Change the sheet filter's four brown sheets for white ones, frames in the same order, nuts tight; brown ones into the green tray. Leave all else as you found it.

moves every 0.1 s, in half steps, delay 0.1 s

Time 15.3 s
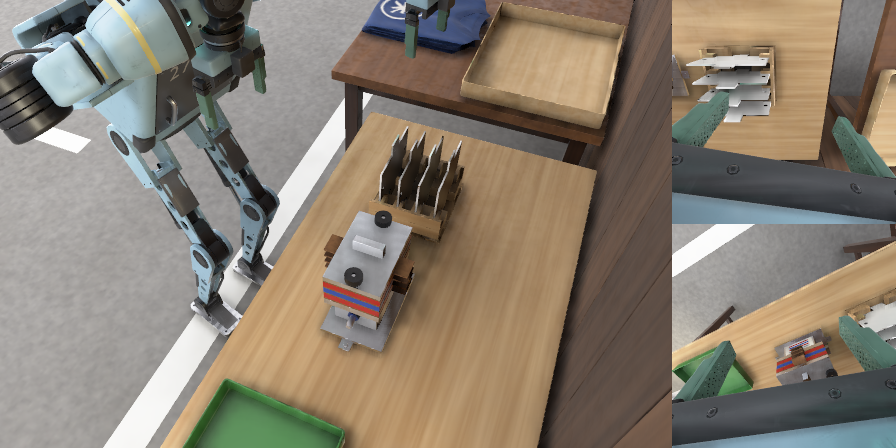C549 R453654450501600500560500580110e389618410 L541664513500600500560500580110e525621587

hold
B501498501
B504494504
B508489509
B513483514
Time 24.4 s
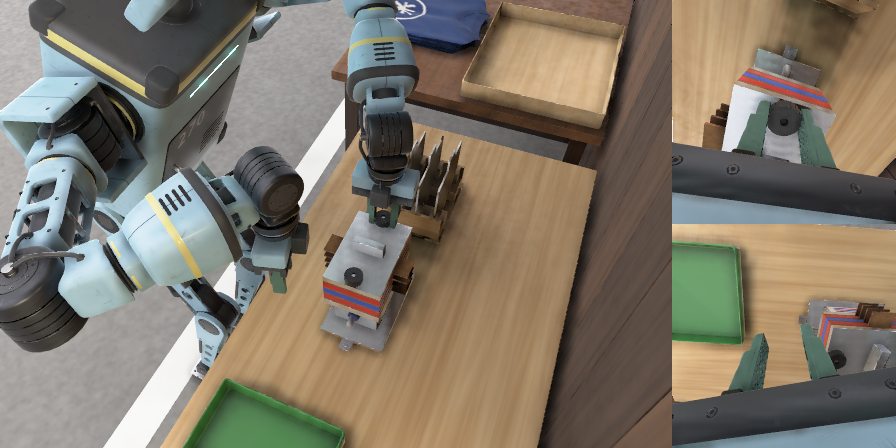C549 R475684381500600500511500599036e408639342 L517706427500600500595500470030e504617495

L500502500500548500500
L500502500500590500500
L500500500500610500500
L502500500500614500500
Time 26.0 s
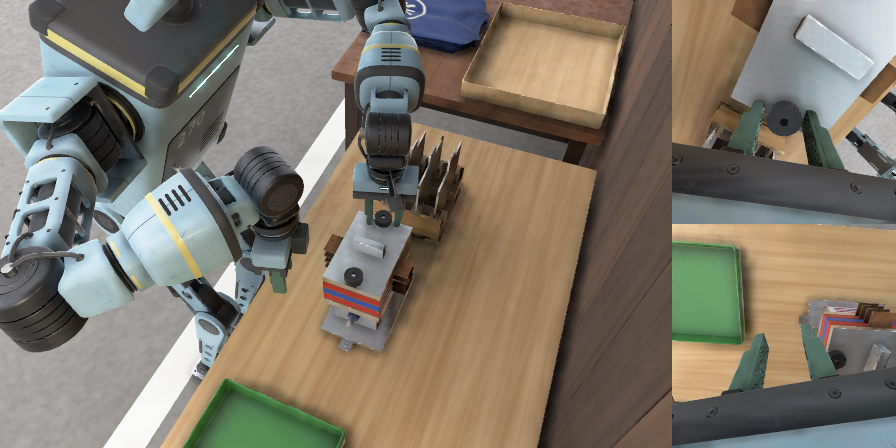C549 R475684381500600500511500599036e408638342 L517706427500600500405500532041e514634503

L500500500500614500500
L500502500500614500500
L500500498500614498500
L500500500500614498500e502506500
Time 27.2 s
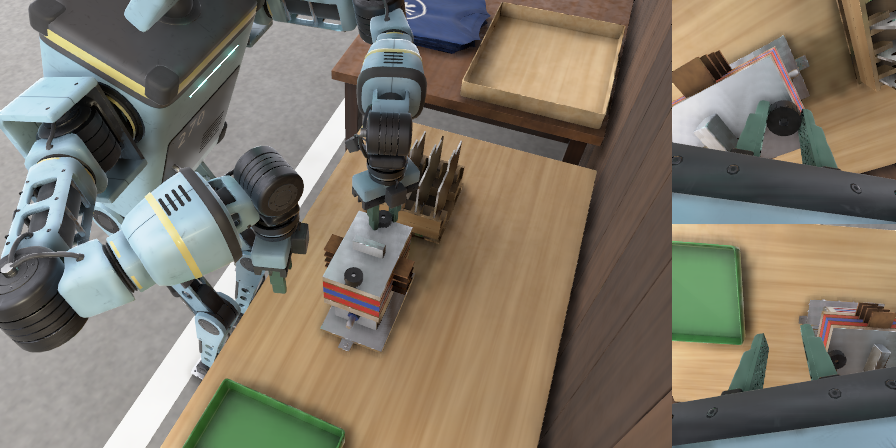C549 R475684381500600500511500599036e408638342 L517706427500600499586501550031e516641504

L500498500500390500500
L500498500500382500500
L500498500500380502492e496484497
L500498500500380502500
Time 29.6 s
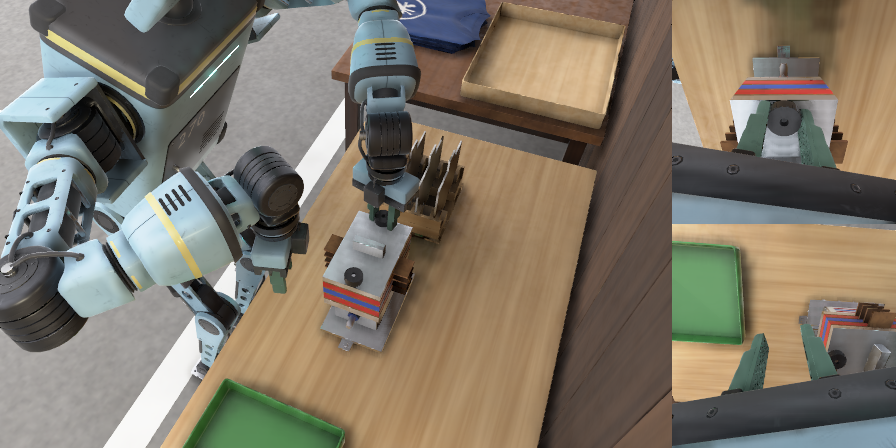C549 R475684381500600500511500599036e408638342 L517706427500600500595500469030e505618496

L500500500500432500500e482482488
L500500500500476500500
hold
hold
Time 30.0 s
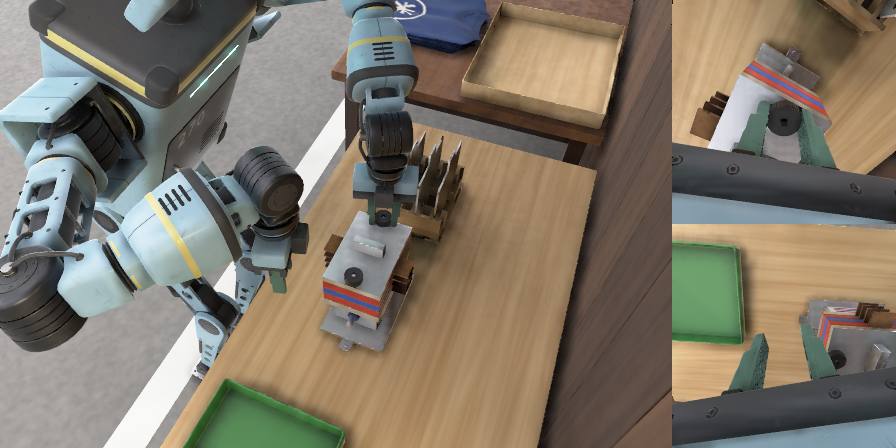C549 R475684381500600500511500599036e408638342 L517706427500600500599500489030e503616495

L500500500500550500511
L500500500500600500500
L500500500500616500500
L500500500500618498500
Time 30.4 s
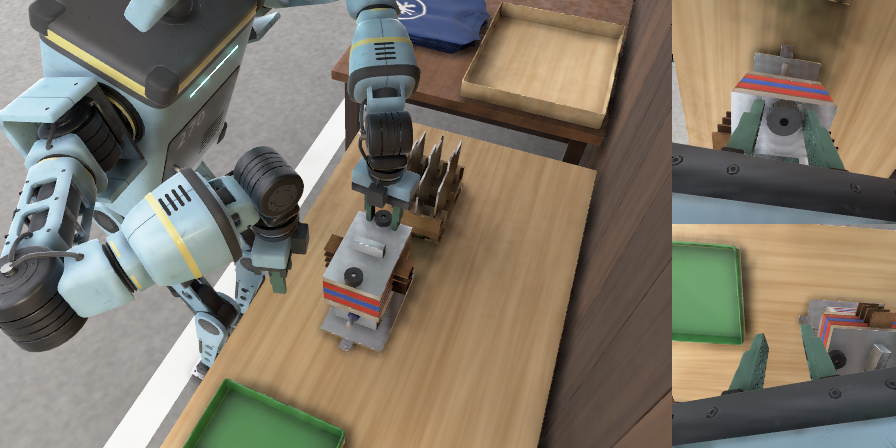C549 R475684381500600500511500599036e408638342 L517706427500600500577500436041e506620497

L500500500500618498500
L500500500500618500500
L502500500500618500500
L500500500500618500500
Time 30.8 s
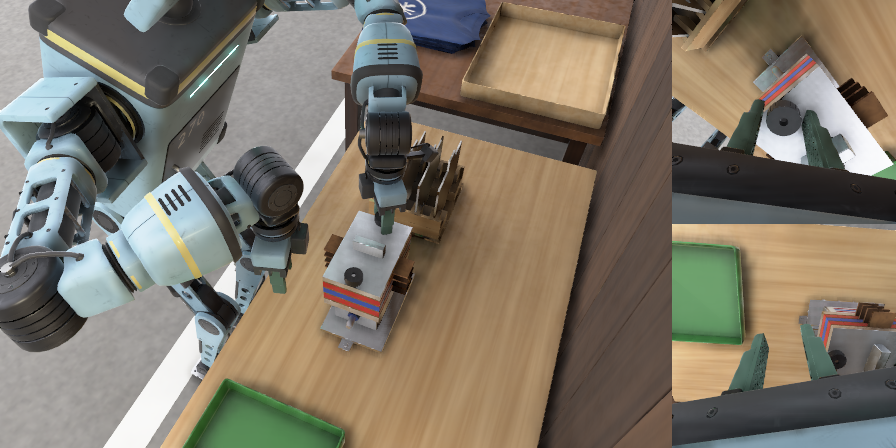C549 R475684381500600500511500599036e408638342 L517706427500600500498500400041e510625500

L500500500500618500500e509516506
L500500500500618498500
L500500500500618498500
L500500500500618500500
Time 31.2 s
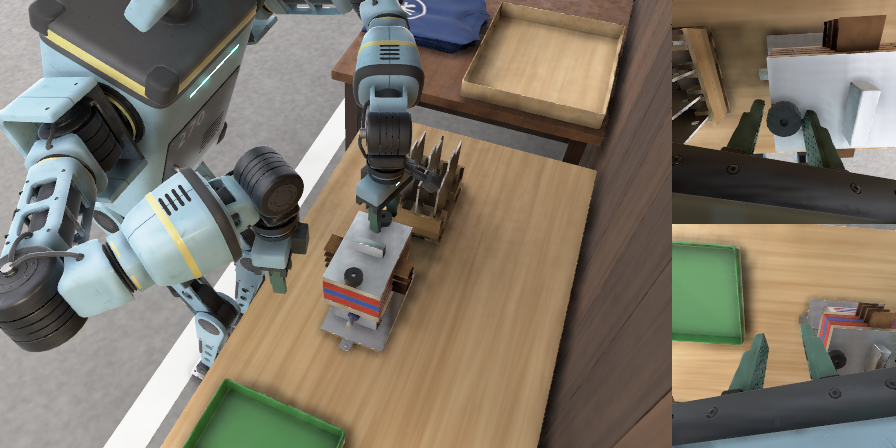C549 R475684381500600500511500599036e408638342 L517706427500600500421500439041e512629501

L500500500500618500500
L500500500500620498500
L500500500500618498500
L500500500500618500500e505512505
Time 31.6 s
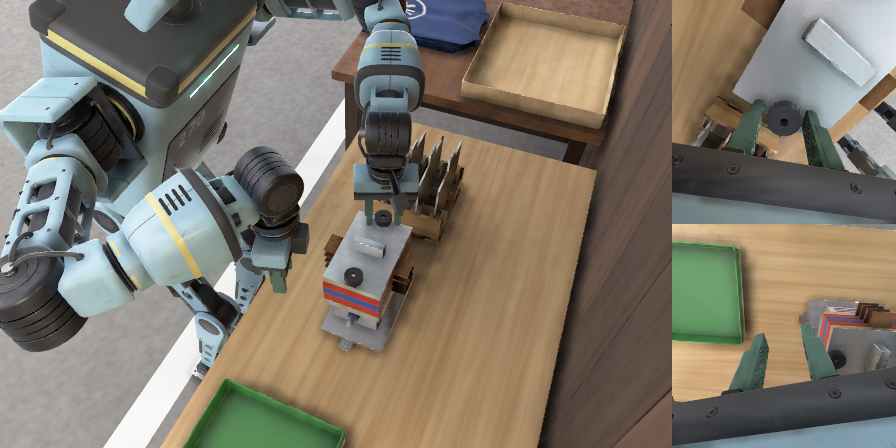C549 R475684381500600500511500599036e408638342 L517706427500600500403500523041e514634503

L500502500502618500500
L500500500502618498500
L500500500500618500500
L500500500500618500500
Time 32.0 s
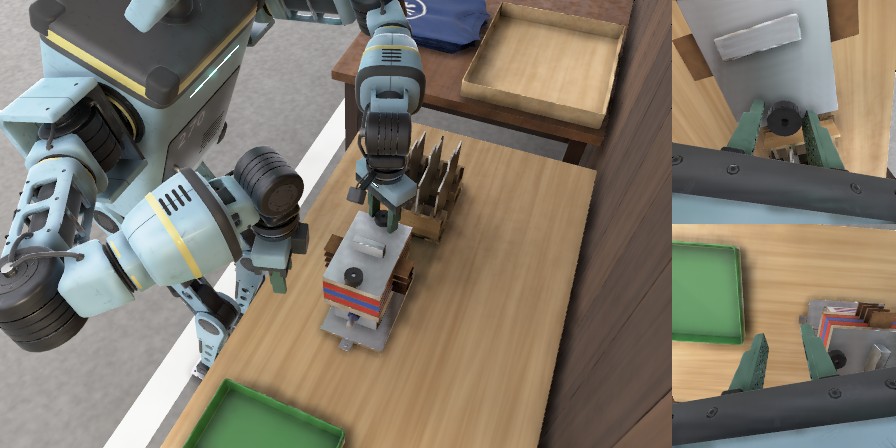C549 R475684381500600500511500599036e408638342 L517706427500600500457500590041e515637503

L500500500500618500500e502508500
L500500500500618500500
L500500500500620500500
L500502500500620498500
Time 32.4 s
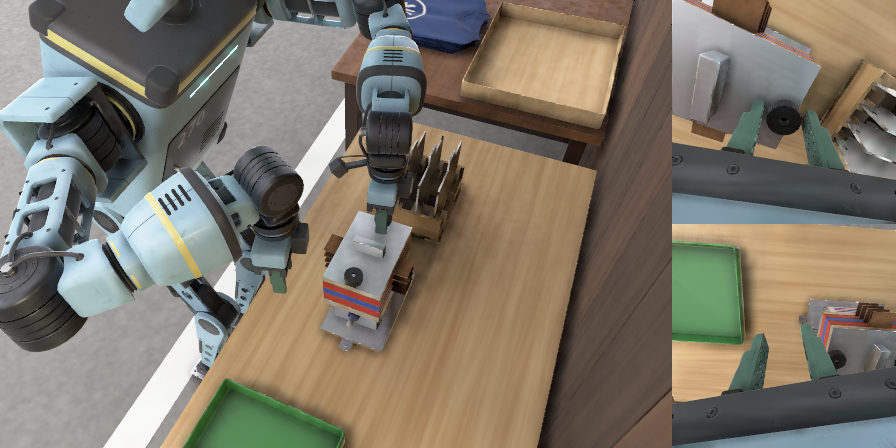C549 R475684381500600500511500599036e408638342 L517706427499600500544500590041e516639504

L500500500500618498500
L498500500500602498483
L500500500500518500500e498496498
L500500500500430500500
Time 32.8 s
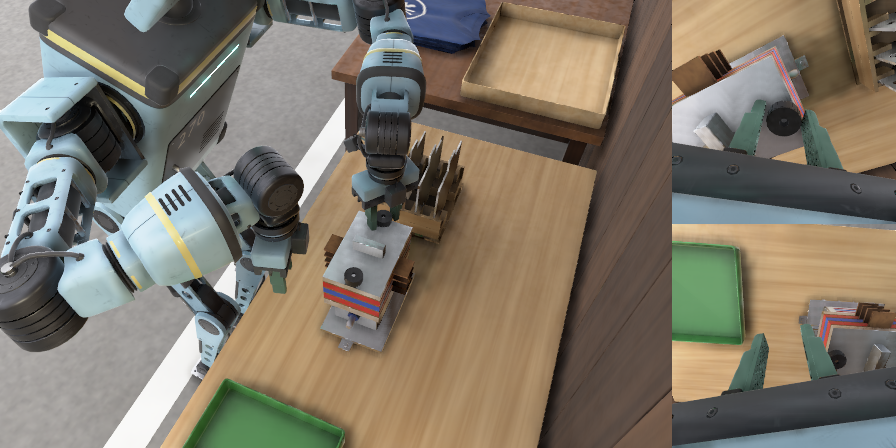C549 R475684381500600500511500599036e408638342 L517706428500600500586500551030e516641504

L500498500500390500500
L500498500500382502500
L500498500500380502492e497486495
L500498500500380500500
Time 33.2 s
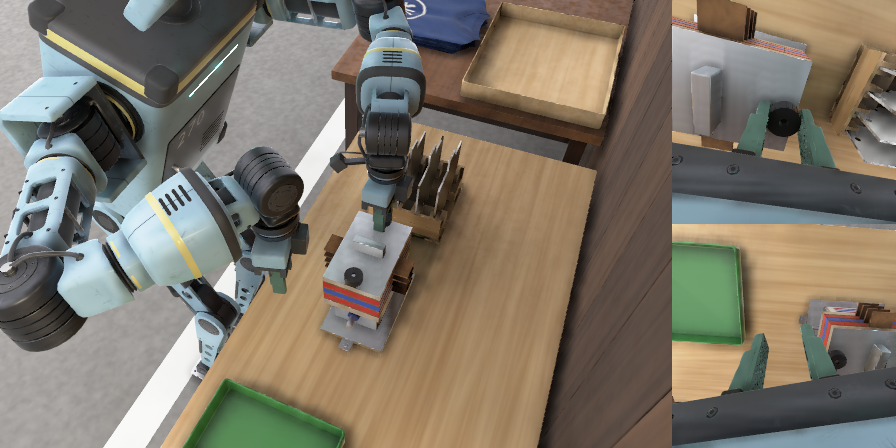C549 R475684381500600500511500599036e408638342 L516706427500600500517500599030e515639503

L500498500500382500500
L500498500498382500500
L500498500498382500500e496482499
L500498500498380500500
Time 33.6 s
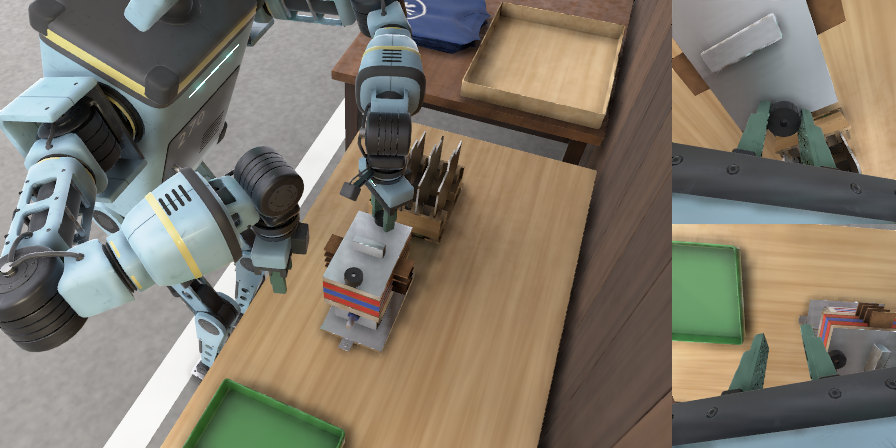C549 R475684381500600500511500599036e408638342 L517706427500600500434500575030e515636503

L500498500498380500500
L500498500498382500500
L500498500500382500500e493480496
L500498500500382502500
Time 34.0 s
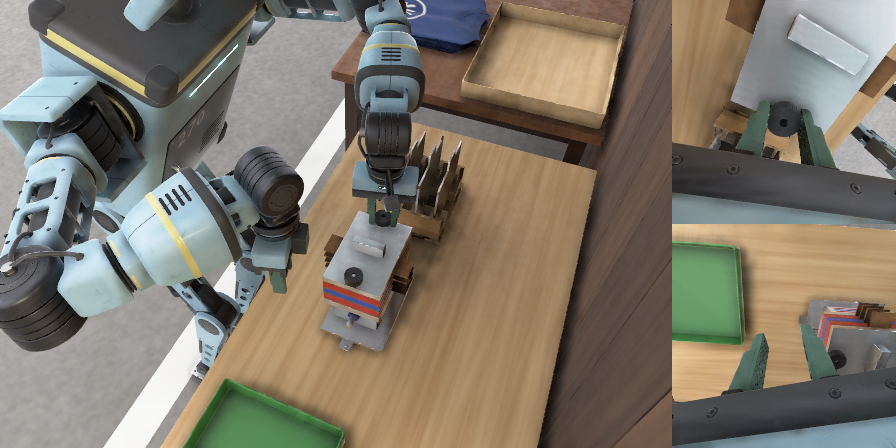C549 R475684381500600500511500599036e408638342 L517706427500600500400500496030e514632502

L500498500500380502500
L500498500500380500500e491478496
L500498500500382500504
L500498500498382500500
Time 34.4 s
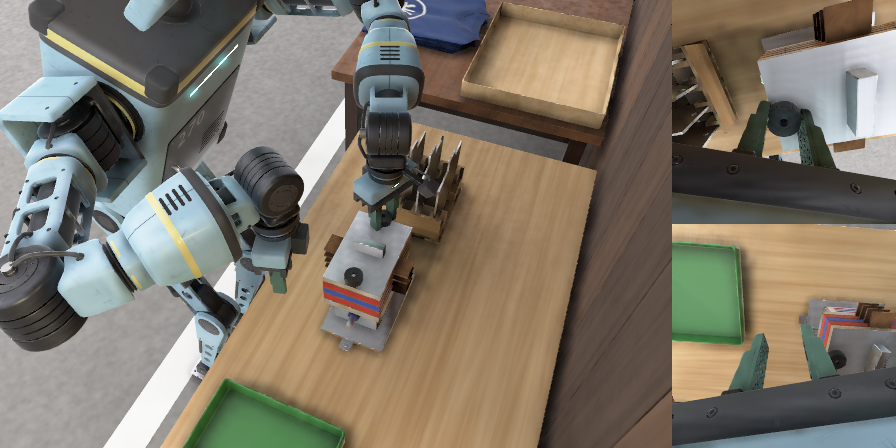C549 R475684381500600500511500599036e408638342 L517706427500600500441500419030e512628501

L500498500498382500500
L500498500498380502500e488474491
L500498500498380502500
L500500500500382500500
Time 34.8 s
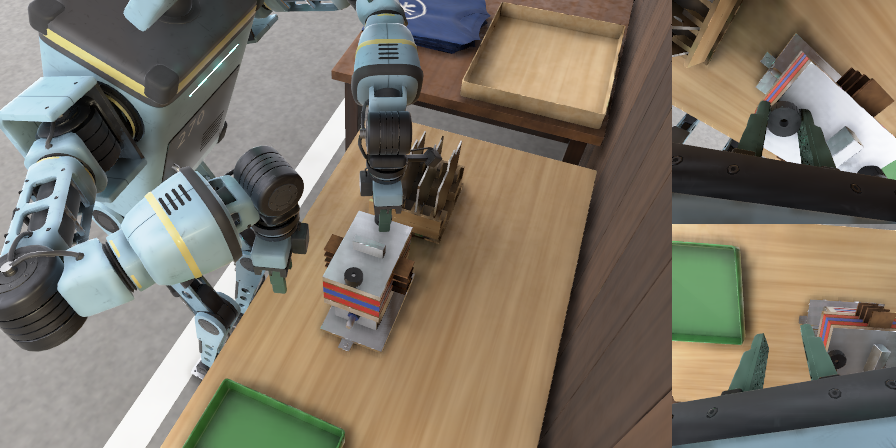C549 R475684381500600500511500599036e408638342 L517706427500600500527500404030e509623499

L500500500500382500500
L500500500500382500500
L500500500500382500500
L500500500500390500500e475474482
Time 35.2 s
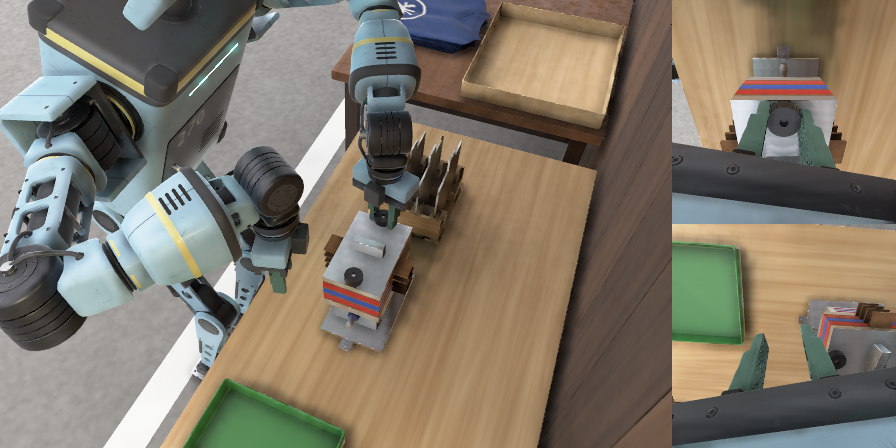C549 R475684381500600500511500599036e408638342 L517706428500600500595500470030e505619497

L500500500500430500500
hold
L500500500498496500500
hold
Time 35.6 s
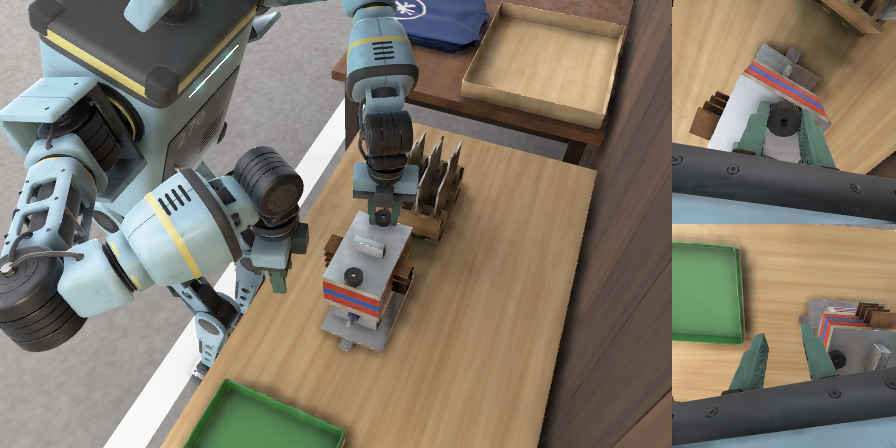C549 R475684381500600500511500599036e408638342 L517706428500600500600500490030e503616495

hold
L500500500502546500511
L500500500502594500500
L500500500500610500500
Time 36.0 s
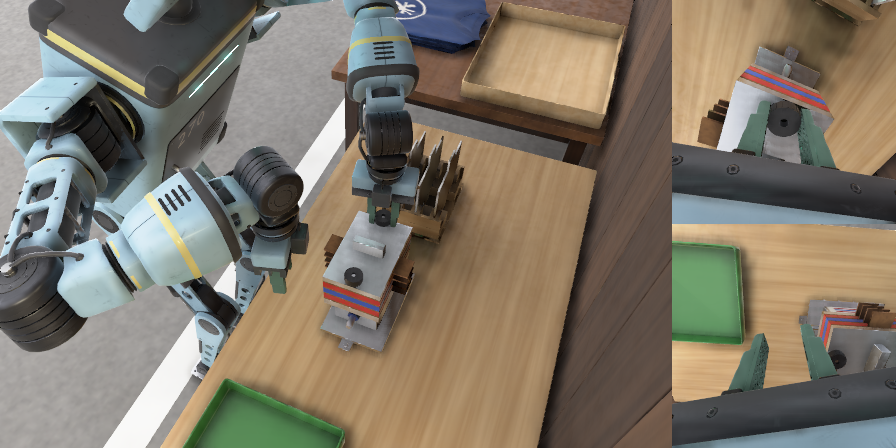C549 R475684381500600500511500599036e408638342 L517706427500600500590500457041e505618496

L500500500500610500500
L500498500500610500500
L500500498500610500500
L500500498500610500500
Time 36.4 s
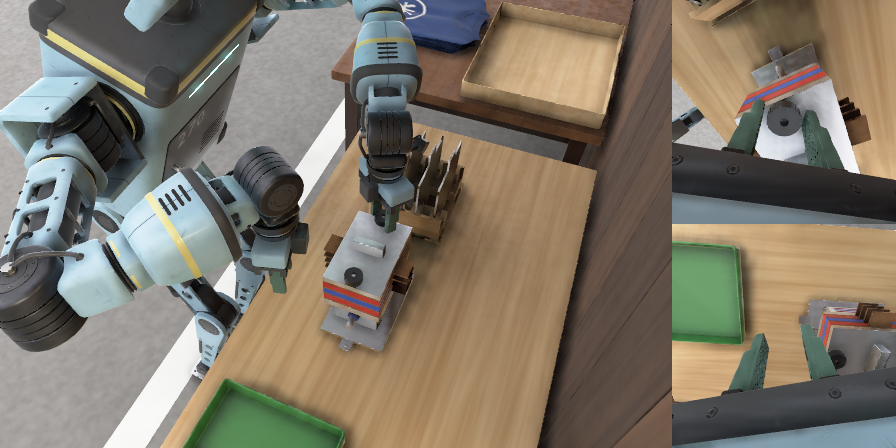C549 R475684381500600500511500599036e408638342 L517706427500600500529500404041e509624499

L500500500500610498500
L500500500500610498500
L498500500500610500500
L500500500500610500500e507512506
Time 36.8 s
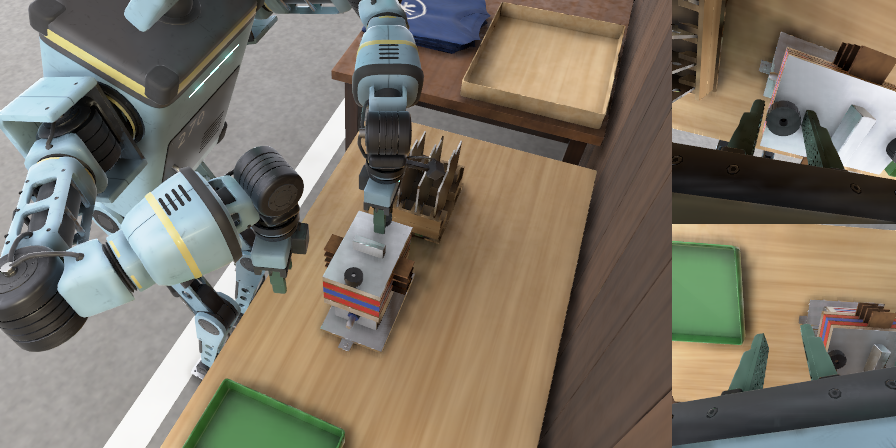C549 R475684381500600500511500599036e408638342 L516706427500600500449500414041e512628501

L502500500500610500500
L500500500500610500500
L500500500500610500500
L500500500500610500500
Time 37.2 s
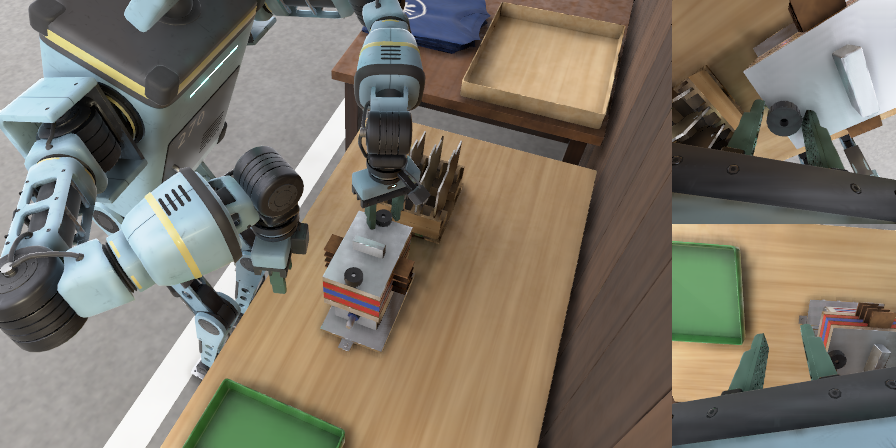C549 R475684381500600500511500599036e408638342 L517706427500600500402500480041e513632502

L500502500500610500500
L500500500500610498500
L500500500500610498500e503508505
L500500500500610500500
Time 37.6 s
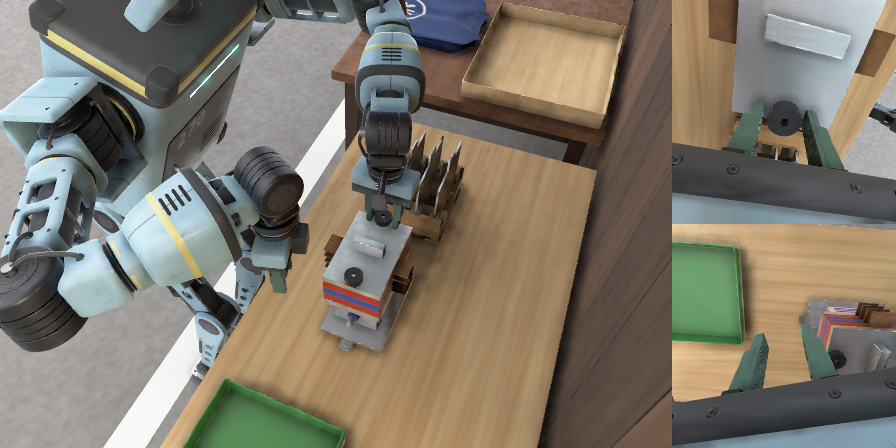C549 R475684381500600500511500599036e408638342 L517706427500600500419500559041e515635503

L500500500500610500500
L500500500500612500500
L500500500500612500500
L500500500500610498500e502506502
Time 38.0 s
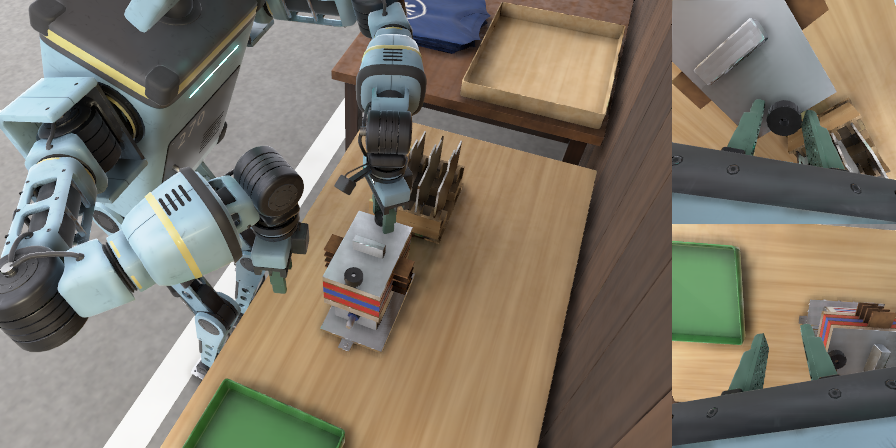C549 R475684381500600500511500599036e408638342 L517706427500600500490500599041e516638504

L500500500500610498500
L500500500500610498500
L500502500502610500500
L500500500502610500500
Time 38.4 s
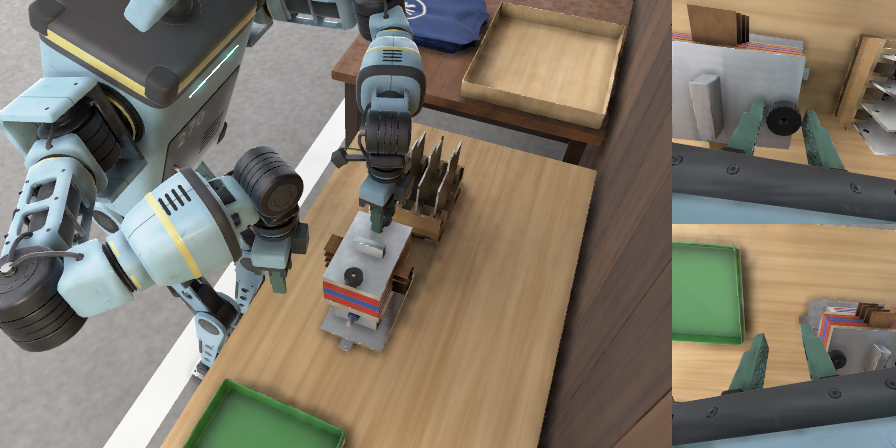C549 R475684381500600500511500599036e408638342 L517706427500600500566500575041e516640504

L500500500500594498483
L500500500500514500500e500496502
L500500500500430500500
L500500500500390500500
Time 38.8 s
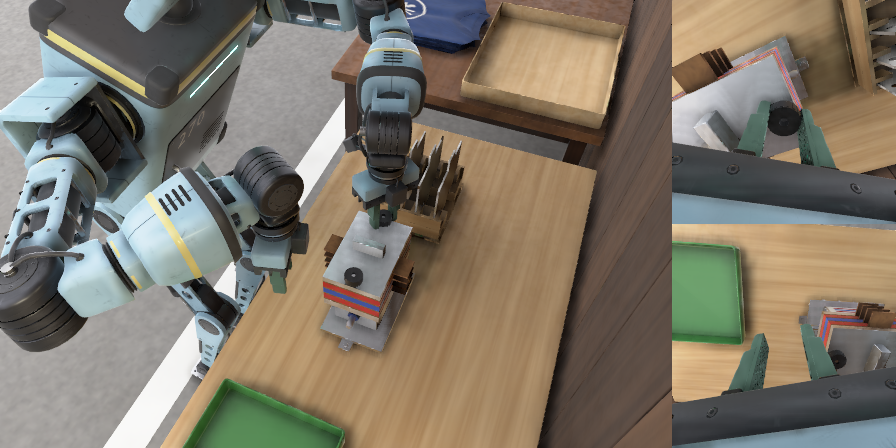C549 R475684381500600500511500599036e408638342 L517706427500600500576500565029e516640504

L500500500500382500500
L500500500500380500494e496484499
L500500500498380502500
L500500500498382502500
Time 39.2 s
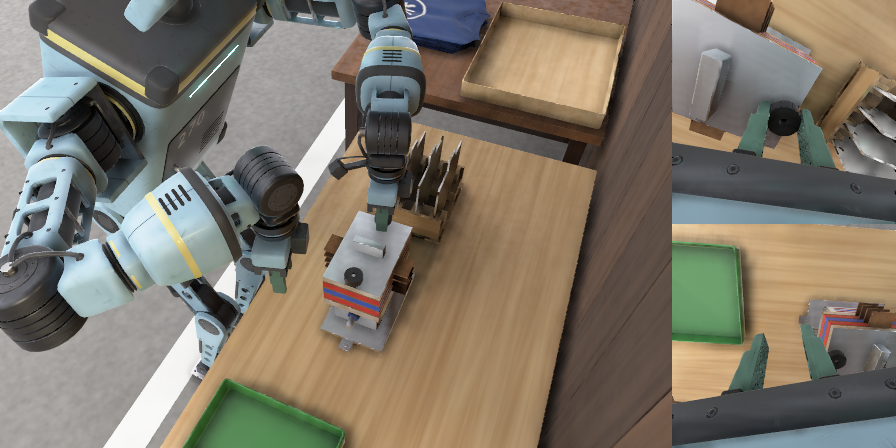C549 R475684381500600500511500599036e408638342 L517706427500600500496500600029e515638503

L500500500500382500500
L500500500500380500500e495484495
L500500500498380500500
L500500500500382500500
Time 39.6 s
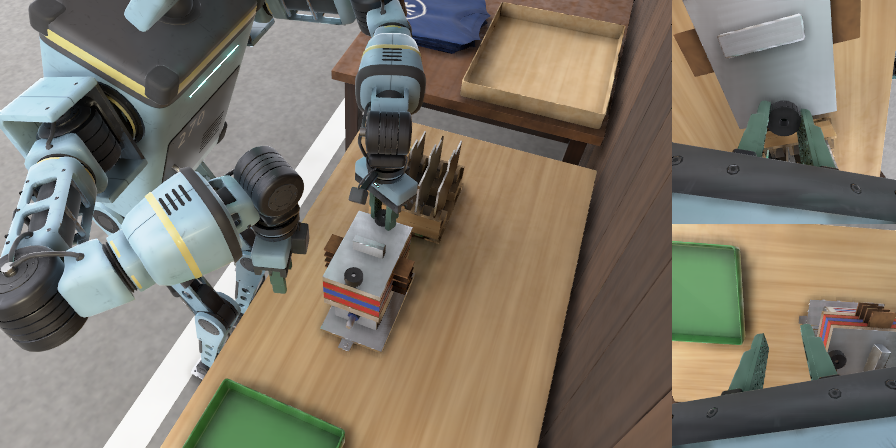C549 R475684381500600500511500599036e408638342 L517706427500600500420500559029e515635503

L500500500500382500500
L500500500498382500500e495482497
L500500500498380500500
L500500500500380502500
